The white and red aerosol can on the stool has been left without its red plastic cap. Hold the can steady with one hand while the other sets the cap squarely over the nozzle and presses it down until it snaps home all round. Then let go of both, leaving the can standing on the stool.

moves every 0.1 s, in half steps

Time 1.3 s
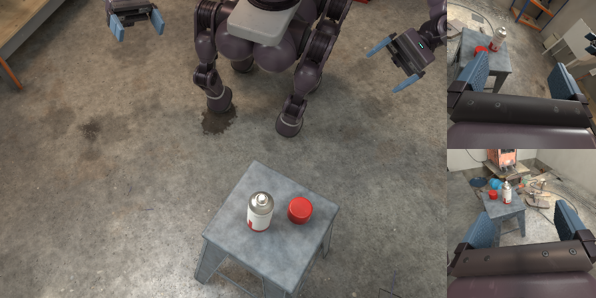C559 R443666426548515414419471450094e419690547 L585678403418512443444460572094e653636501

hold
R500510500 L500508500e492512510
R502530501503500499500e498518503 L501526503503500499500e472540521
R500548500504500497500e497532505 L501542503e457562529
R500550500e495538504 L500548500503500499500e450572529
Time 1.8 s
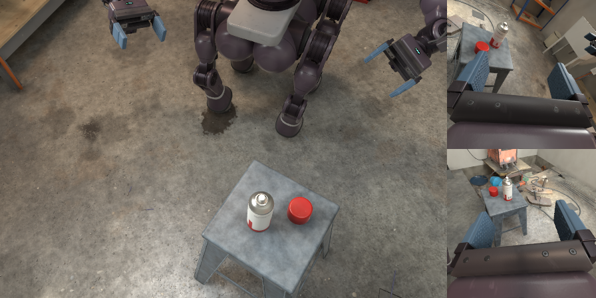C559 R443672426548516414418473449094e419693548 L585684403419513444444459572094e648643505

R500540500e495538502 L500544500500500500500e449574526
R500526500496500503500e492534498 L501532498497500501500e451570523
R498508499e493520496 L499514497496500503500e457558520
R498498499 L497500496e476532514
Le491512504
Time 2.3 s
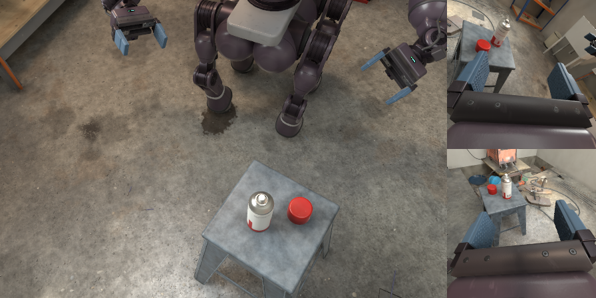C559 R443677426548515414419471450094e417700548 L585690403418511443444459572094e638659510

R500502500500500500500
hold
hold
R506508494 L498506495499500497500
R513516484501498498500 L493512487498500495500
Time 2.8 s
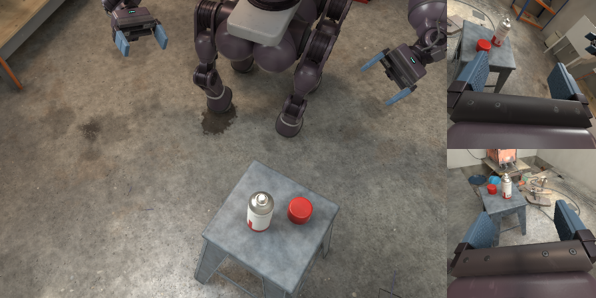C559 R444678425548515414419471450094e417700548 L585691402418512443444460572094e638659510

R526532469500498496500 L486522472499502490500
R540550453501498494500 L479532459500504484500
R548562442504496493500 L476540448499506481500
R553564438504496493500 L475542445500506479500
R553566438502496492500 L474542444500506479500
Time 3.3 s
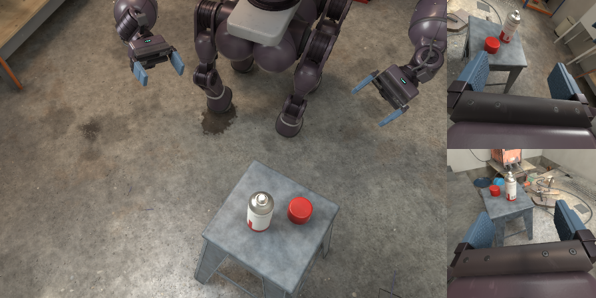C559 R455692411552513415419477447094e424708536 L579700390419524447442469575094e645662494

R555566439502496492500 L475542443498508478500
R553566438504496493500 L474542444498508478500
R553566438504496493500 L474544444500508479500
R555566439505494491500 L473544446500508479500
R553566438505494491500 L471544445500508479500
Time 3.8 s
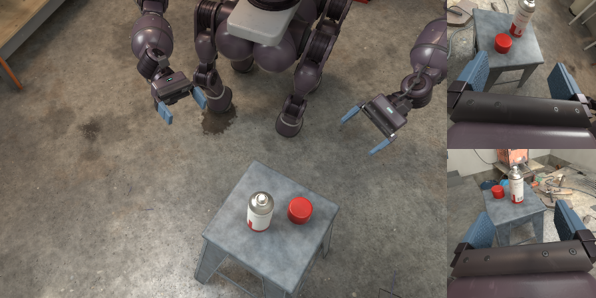C559 R469709395556512418420485442094e432714521 L572711376421538453443481580094e652662468

R556564437504496493500e515510433 L470544447500508479500
R556564437502496492500e499504428 L469544449500508479500
R556562437504496493500e491500422 L467546452500510479500
R554560436504496493500e503500420 L466546454500510479500
R556556433504496493500e519498417 L465548456502510480500
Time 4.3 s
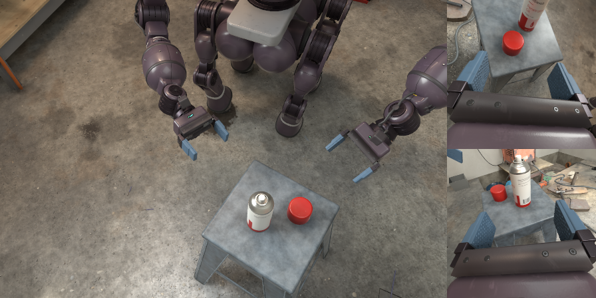C559 R483725377560510421421492439094e434716501 L563723363425552459447491585094e652656437

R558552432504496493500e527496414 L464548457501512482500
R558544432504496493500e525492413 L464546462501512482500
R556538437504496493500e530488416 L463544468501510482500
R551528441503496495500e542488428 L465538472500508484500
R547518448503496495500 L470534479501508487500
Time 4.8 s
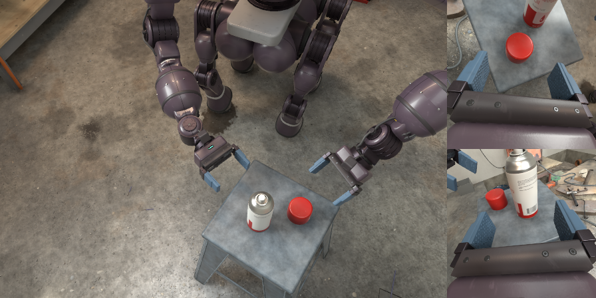C559 R497735360563509423423498436094e443713480 L553735354430563465454499589094e642649408

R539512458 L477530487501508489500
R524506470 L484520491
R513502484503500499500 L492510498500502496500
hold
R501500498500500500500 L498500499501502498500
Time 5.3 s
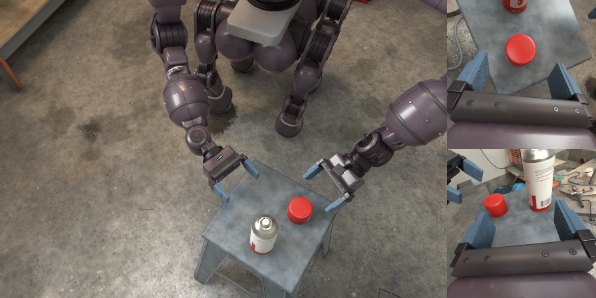C559 R502736355564509424424500436094e450712472 L551738352433566467457501590094e635646397

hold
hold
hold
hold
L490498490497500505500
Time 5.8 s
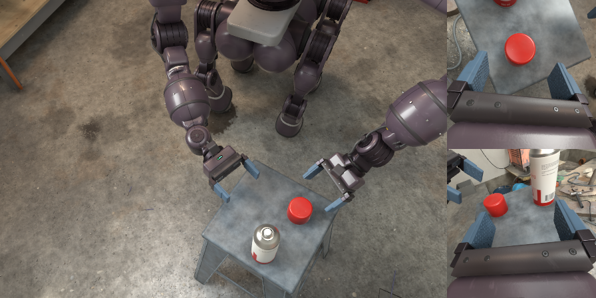C559 R502736355564509424424500436094e450712472 L550738352432566468458500591094e635647397

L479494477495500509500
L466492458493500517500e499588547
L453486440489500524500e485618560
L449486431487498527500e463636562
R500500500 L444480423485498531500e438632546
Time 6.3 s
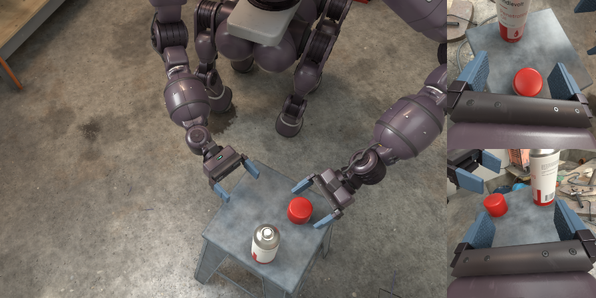C559 R502736355564509424423500436094e450712472 L539735338421549463457500591094e632670409

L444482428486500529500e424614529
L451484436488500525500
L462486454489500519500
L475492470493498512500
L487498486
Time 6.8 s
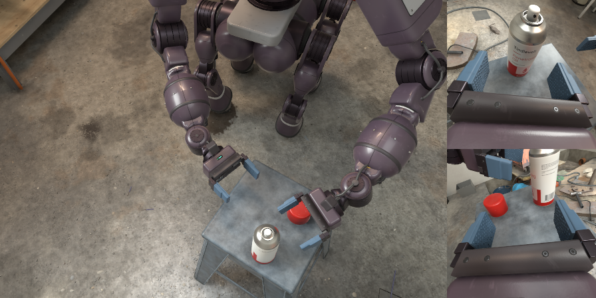C559 R502736355564509424423500436094e450712472 L529732325414531459457500590094e615691413

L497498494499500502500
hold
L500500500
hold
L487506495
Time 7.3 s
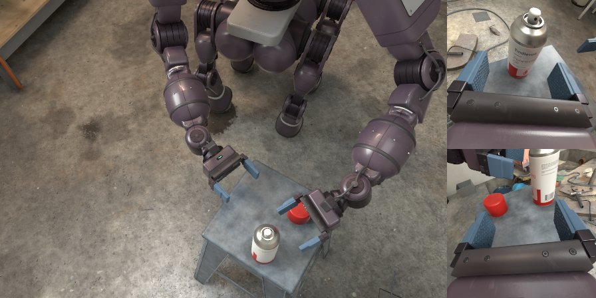C559 R502736355564509424423500436094e450712472 L529732325414531460458500591094e614691413

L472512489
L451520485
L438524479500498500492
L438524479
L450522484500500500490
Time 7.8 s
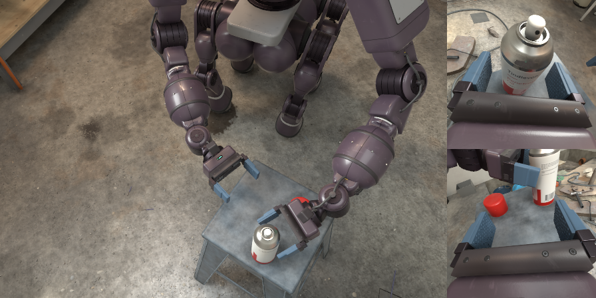C559 R502736355564509424423500436094e450712472 L517737321414531459457500590086e603695408

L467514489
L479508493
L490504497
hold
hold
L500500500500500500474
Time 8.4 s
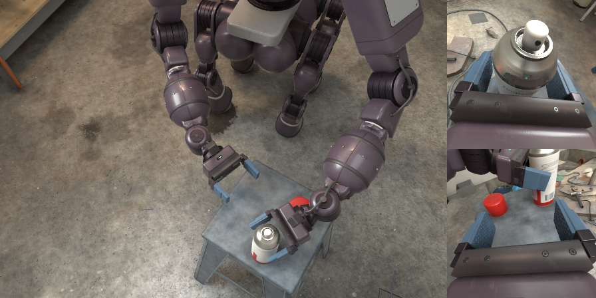C559 R502736355564509424423500436094e450712472 L512739319414531459457500590084e598697406

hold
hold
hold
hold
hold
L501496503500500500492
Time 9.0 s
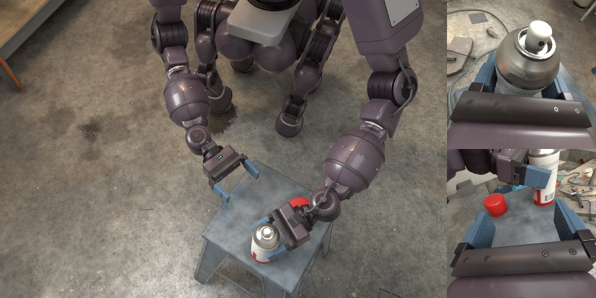C559 R502736355564509424423500436094e450712472 L512739319414531459457500590065e598697406

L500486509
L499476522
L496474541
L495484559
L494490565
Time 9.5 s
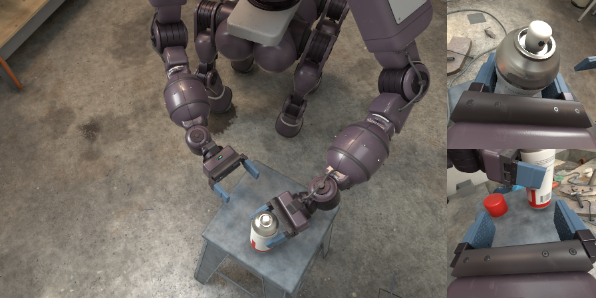C559 R502736355564509424423500436094e450712472 L511735327414531459457500590065e605694408

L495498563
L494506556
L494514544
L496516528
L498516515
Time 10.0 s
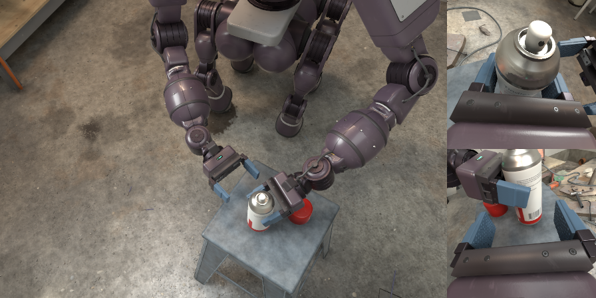C559 R502736355564509424423500436094e450712472 L510737340414531459457500590065e611695414

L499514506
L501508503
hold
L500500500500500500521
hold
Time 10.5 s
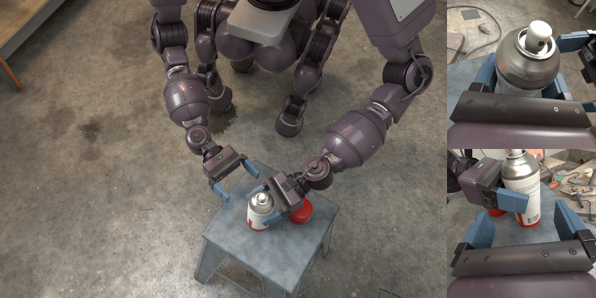C559 R502736355564509424423500436094e450712472 L510739341414531459457500590065e609696416

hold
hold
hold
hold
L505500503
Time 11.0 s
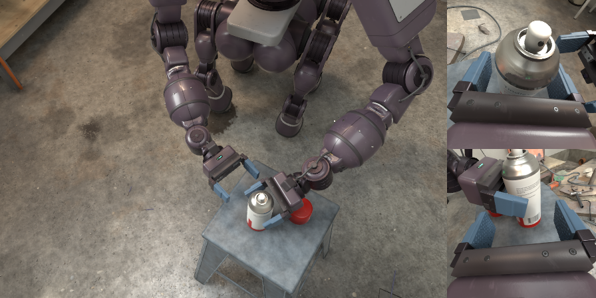C559 R502736355564509424423500436094e450712472 L510739341414531459457500590086e609696415

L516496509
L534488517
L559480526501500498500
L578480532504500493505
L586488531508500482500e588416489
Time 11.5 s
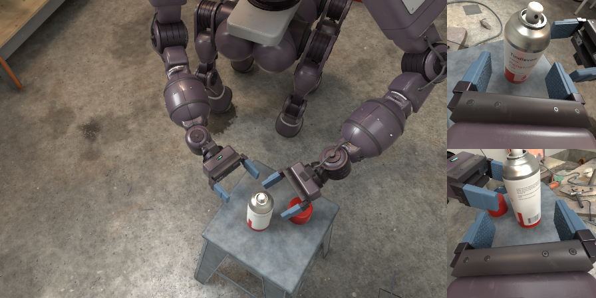C559 R502736355564509424423500436094e450712472 L523735347415535460457500590086e621691420

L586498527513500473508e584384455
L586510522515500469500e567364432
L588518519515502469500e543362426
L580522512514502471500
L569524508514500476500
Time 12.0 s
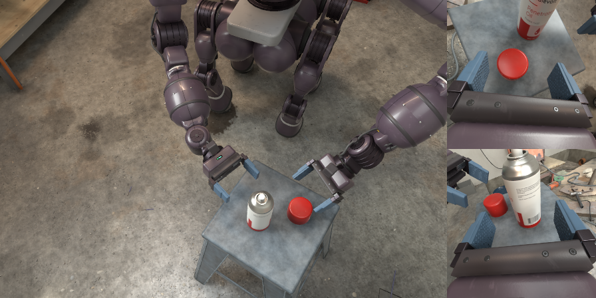C559 R502736355564509424423500436094e450711472 L545739352428560466458500591094e635659404

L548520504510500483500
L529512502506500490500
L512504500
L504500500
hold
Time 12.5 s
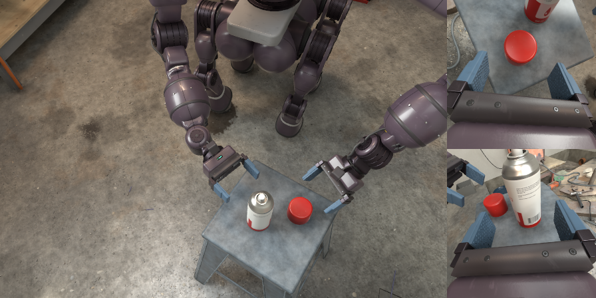C559 R502736355564509424423500436094e450712472 L551741352432566468457499590094e635651400

hold
R506506490 L491510495
R515514476 L480520491
R526524462 L468530484498500499500
R531528453500500500497 L462536481498500499497
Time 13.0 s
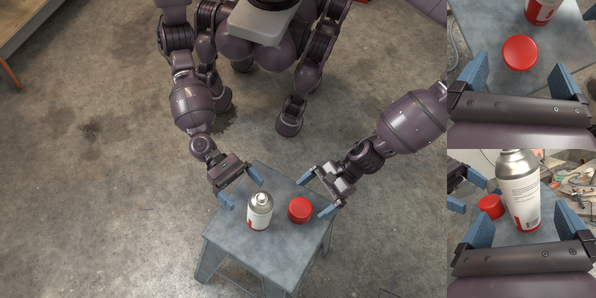C559 R505740349564508424424500436094e456710467 L546746350432566468457500590094e632653397

R537524450 L461538480
R541518452500500500492 L463538484500500500492
R534510459 L469528485
R526506469 L476524489
R518504480 L486516492
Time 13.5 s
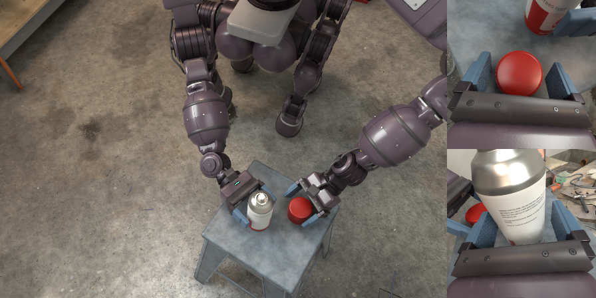C559 R513743339564508424424500435086e468699450 L538753347432566468457500590086e623662392

R511502488 L491508495
L499504497
R502500497500500500497 L500502500500500500497
R500500500501500498497
L500500500500500500473
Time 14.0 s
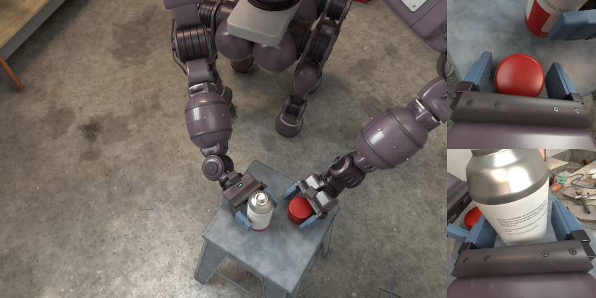C559 R515743338564508424424500435086e470696446 L537755346432566468457500590076e622663392

hold
R500500500500500500475 L500500500
hold
hold
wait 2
R500500500502500501492
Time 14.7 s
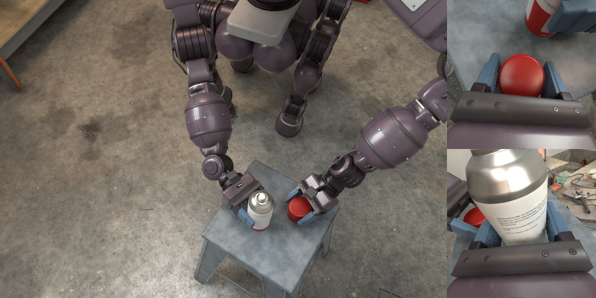C559 R515743338564508424424500435065e470696447 L537755346432566468457500590062e622663392

hold
R500500500500500500500
hold
hold
L498486499
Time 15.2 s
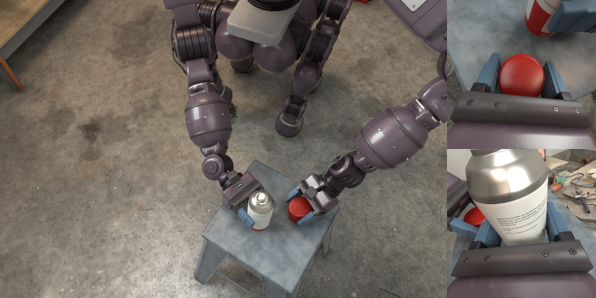C559 R515743338564509424424500435065e470696447 L537755346432566468457500590062e622663392

L497470501e498456471
L494442499e495424456
L490422501500502500500e494406453
L487408499
L482406504
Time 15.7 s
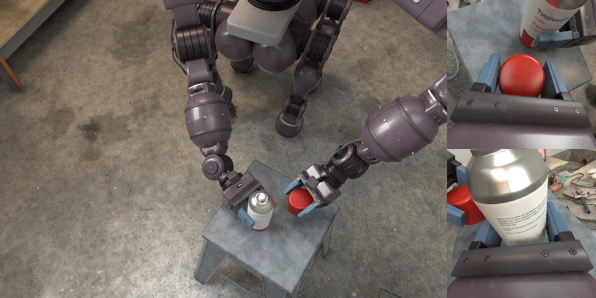C559 R515743338564508424424500435065e470697447 L535739346432566468458501591062e621644382

L476406503
L473408503
L475416504
L477428504
L483448502
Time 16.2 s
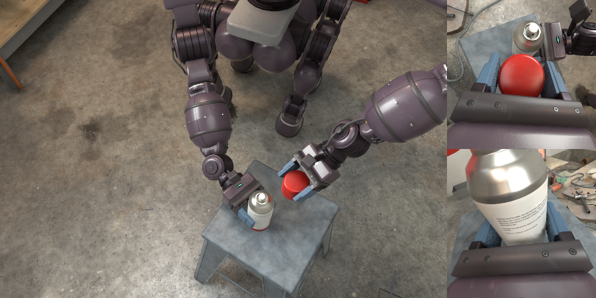C559 R515743338564508424424500435065e470697447 L529717347432566468458501591062e619624378

L488468500
L496486500
hold
hold
hold
L490498497
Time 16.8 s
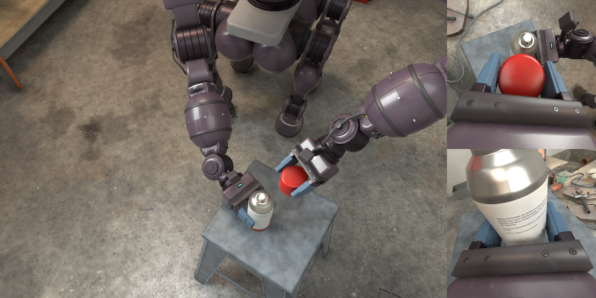C559 R515743338564508424424500435065e470697447 L528712347432566468458500591062e619621378

L479498493
L459498487
L448500483
L438500479
L439504478
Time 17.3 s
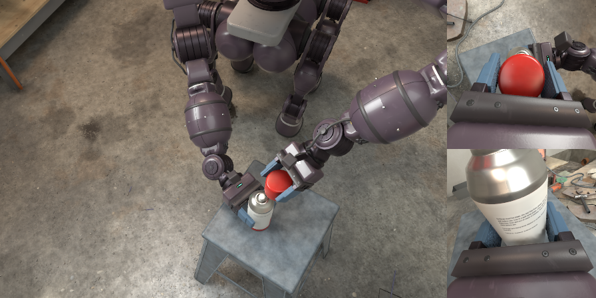C559 R515743338564508424424500435065e470697447 L517712344432566468458500591062e610622372

L449522481
L466538488500500500492
L484542496
L496534500
L500524500
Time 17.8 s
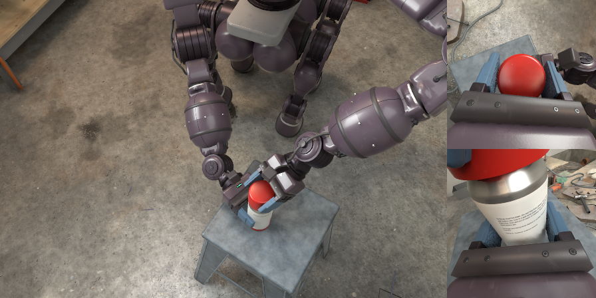C559 R515743338564508424424500435065e470697447 L509720341432566468458500591063e602629368

L500516500
L500512500
L502512501
L502516501
L500520500
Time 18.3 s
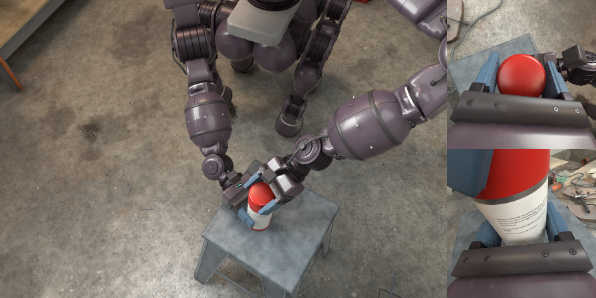C559 R515743338564509424424500435065e470696447 L509722341432566468458500591065e602632368

L500518500501500498500
hold
R501500498
L499518502
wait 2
L499512502
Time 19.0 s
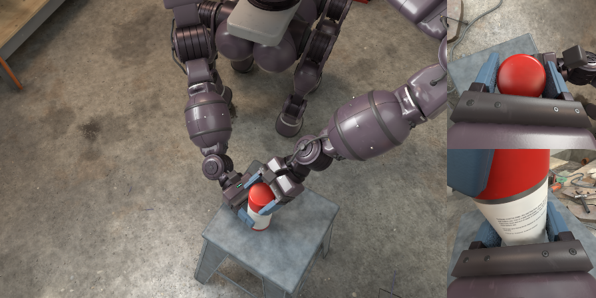C559 R515743338564509424424500435065e470696447 L509722341432566468458500591065e602632368

L499508502
L499504502
L499500502
L499498502
L499496502
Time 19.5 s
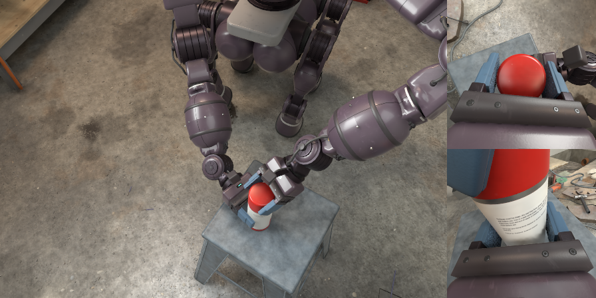C559 R515743338564508424424500435065e470697447 L509722341432566468458500591065e602631368

hold
hold
R500502500
R500502500502500501529 L499500502502500501513
hold
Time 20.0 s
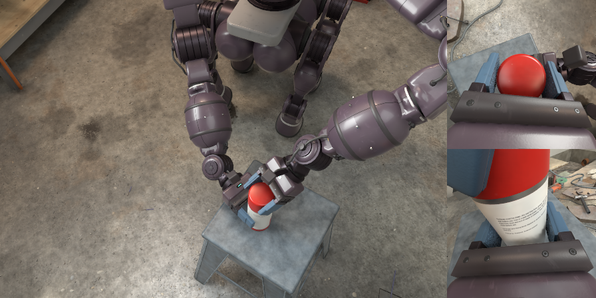C559 R515743338564508424424500435065e470697447 L509722341432566468458500591065e601631368

hold
hold
L502500501
hold
hold
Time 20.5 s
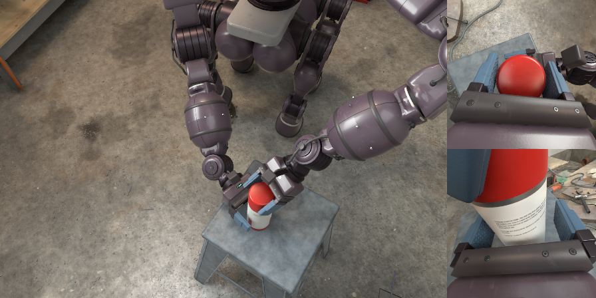C559 R515743337564509424424500435094e470697447 L509722341432566469458500591067e602631368

hold
R499502502 L502500501
R494500506 L507496504
R485498515 L515486506
R472494530 L527470513
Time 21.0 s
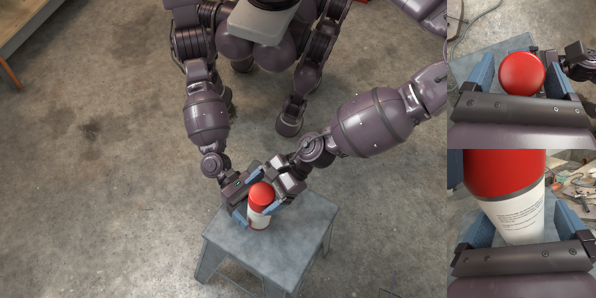C559 R513743339564509424424500435094e468699450 L511720342432566468458500591078e603630369

R460492544 L538456519500500500512
R452488558e437552581 L549444523
R447484562 L556440527500500500516
R450486561 L553442525
R458488552 L545450522
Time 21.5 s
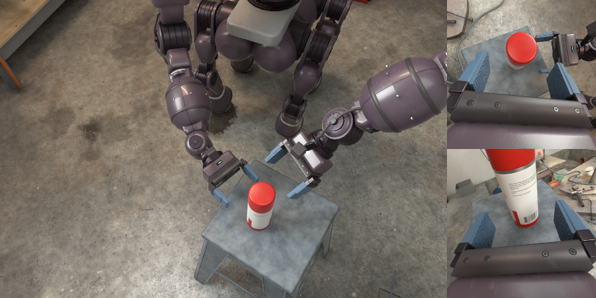C559 R501739354564509424424500435094e453711469 L524705348432566468457500590094e616617376

R469492535 L532466516
R481494522 L520478509
R492498510
L502498501
R498500499
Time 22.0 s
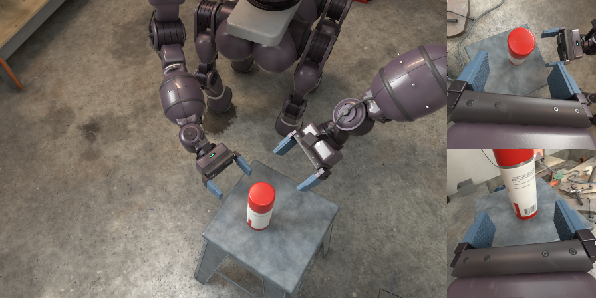C559 R497739358564509424424501435094e448713476 L528701350432566468458500591094e621612380

hold
hold
hold
hold
hold
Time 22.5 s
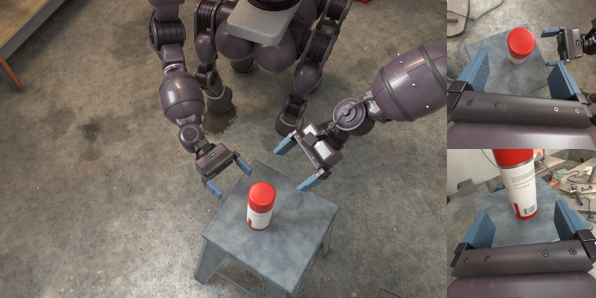C559 R497739358564508424424500435094e448713476 L528701350432566468458500591094e621612381

hold
hold
hold
hold
hold
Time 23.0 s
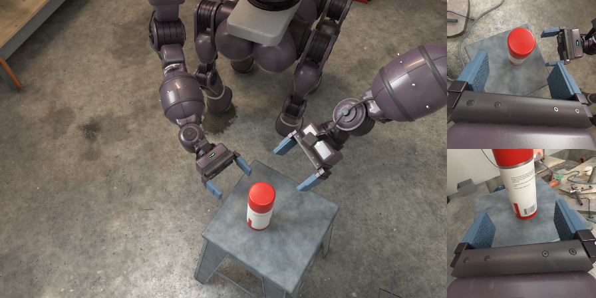C559 R497739358564508424424500435094e448713476 L528701350432566468458500591094e621612380

done
